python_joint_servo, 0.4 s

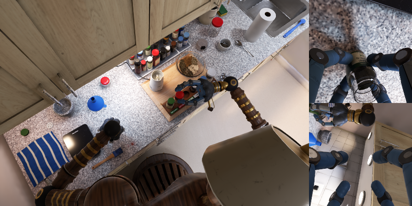R joints 97 44 -101 120 129 -69 -51, 477 -142 330, 1 100 0, 41 0 91, 67, tips 0 -43 179, 43 0 179, 0 43 179, -43 0 179. L joints 84 53 -121 136 28 -98 -47, 451 276 61, 22 13 -97, 21 96 18, 41, tips 0 29 178, 32 0 178, 0 -31 178, -27 0 178. Torso joints 523. Base. Camera 131 127 1333, 32 -12 -94, -25 -97 3
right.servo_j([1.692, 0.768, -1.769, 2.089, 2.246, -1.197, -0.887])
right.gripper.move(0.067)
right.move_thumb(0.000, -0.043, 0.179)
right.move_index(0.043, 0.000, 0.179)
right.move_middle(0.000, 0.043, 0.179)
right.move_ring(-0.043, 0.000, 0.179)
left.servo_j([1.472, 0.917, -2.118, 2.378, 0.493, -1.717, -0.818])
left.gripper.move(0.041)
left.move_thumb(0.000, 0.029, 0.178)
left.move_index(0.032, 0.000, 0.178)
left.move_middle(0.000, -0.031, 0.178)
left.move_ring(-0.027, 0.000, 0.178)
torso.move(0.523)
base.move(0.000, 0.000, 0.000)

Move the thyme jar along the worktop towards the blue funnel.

right.servo_j([1.690, 0.765, -1.769, 2.088, 2.247, -1.198, -0.888])
right.move_ring(-0.044, 0.000, 0.179)
left.servo_j([1.475, 0.917, -2.125, 2.371, 0.490, -1.706, -0.819])
left.gripper.move(0.026)
left.move_thumb(0.000, 0.025, 0.176)
left.move_index(0.025, 0.000, 0.175)
left.move_middle(0.000, -0.025, 0.175)
left.move_ring(-0.022, 0.000, 0.176)
